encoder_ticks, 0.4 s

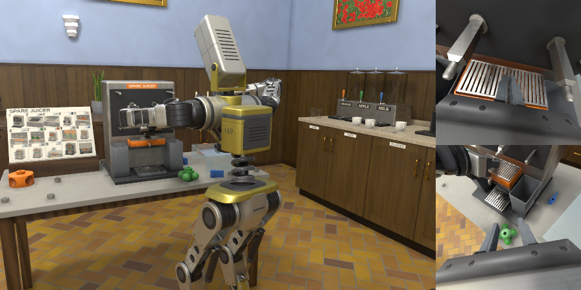R joints 118 56 -117 122 77 -45 39, 480 -143 286, 54 36 -76, 56 -83 0, 40. L joints 82 14 -89 66 41 -50 58, 691 21 221, 77 -17 -61, -22 -98 0, 5. Torso joints 402. Base. Camera -953 861 565, 76 -62 -21, -63 -78 2
3392,2682,721,3433,2926,1531,2492,40,2980,2203,1030,2801,2516,1484,2708,5,402,0,0,2048

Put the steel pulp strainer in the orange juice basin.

3392,2682,721,3433,2926,1531,2492,40,2963,2200,1028,2792,2498,1497,2715,0,402,0,0,2048
